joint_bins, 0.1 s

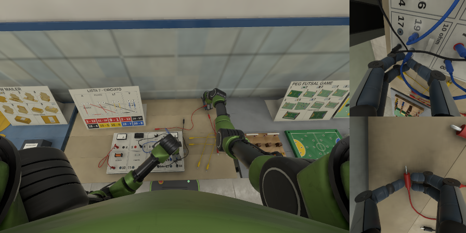R joints 5 26 52 26 -45 138, 666 -241 4, 0 0 -100, -92 -40 0, 11, tips 0 -14 129, 12 14 131, -12 14 131. L joints -47 -17 117 -11 -82 -124, 259 -18 85, -33 -20 -92, 93 8 -35, 0, tips 0 6 143, 12 -14 148, -12 -1 143. Torso joints 716. Base. Head 0 62. Camera 96 0 905, 47 0 -88, 0 -100 0

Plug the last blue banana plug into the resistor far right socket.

128 129 124 129 130 126 6 128 128 128 128 126 128 128 126 128 128 129 125 128 130 128 0 128 128 128 128 128 128 128 128 128 128 128 128 128 128 128
